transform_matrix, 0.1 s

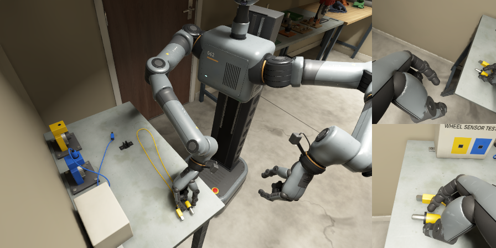R 570 204 18, 17 46 -87, 82 -55 -13, 10, tips 17 28 124, 25 65 125, 6 44 75, -13 40 67. L 440 387 196, -8 -64 -77, -76 -46 46, 19, tips 17 -22 124, 26 -71 125, 6 -44 75, -13 -40 67. Base. Camera 881 416 769, -57 -45 -69, -65 75 5
right matrix: 0.539 0.824 0.173 0.570 0.695 -0.552 0.460 0.204 0.475 -0.128 -0.871 0.018; gripper: 0.010; thumb: 0.017 0.028 0.124; index: 0.025 0.065 0.125; middle: 0.006 0.044 0.075; ring: -0.013 0.040 0.067
left matrix: 0.647 -0.758 -0.084 0.440 -0.621 -0.459 -0.636 0.387 0.444 0.463 -0.767 0.196; gripper: 0.019; thumb: 0.017 -0.022 0.124; index: 0.026 -0.071 0.125; middle: 0.006 -0.044 0.075; ring: -0.013 -0.040 0.067
base: 0.000 0.000 0.000

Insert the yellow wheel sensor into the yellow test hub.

right matrix: 0.539 0.824 0.173 0.571 0.695 -0.552 0.461 0.204 0.475 -0.128 -0.870 0.017; thumb: 0.017 0.028 0.123; index: 0.025 0.066 0.125; middle: 0.006 0.044 0.074
left gripper: 0.020; thumb: 0.017 -0.022 0.123; middle: 0.006 -0.044 0.074; ring: -0.013 -0.040 0.066
